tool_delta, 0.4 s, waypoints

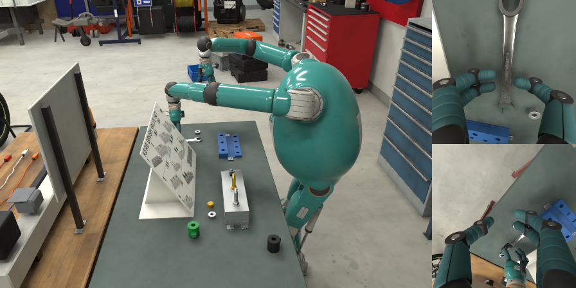R -70 652 1704, 0 100 -1, 71 0 -70, 34, tips 0 -26 145, 12 25 147, -12 25 147. L -212 804 1503, 2 99 -13, -8 13 99, 28, tips 0 24 129, 12 -21 131, -12 -21 130. Base. Camera 830, -2 49 87, 100 4 0

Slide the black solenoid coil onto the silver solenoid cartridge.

R500500500500500501499t500500500i500499500m500499500 L500498483500500499498t500498500i500500500m500500500 B500500500
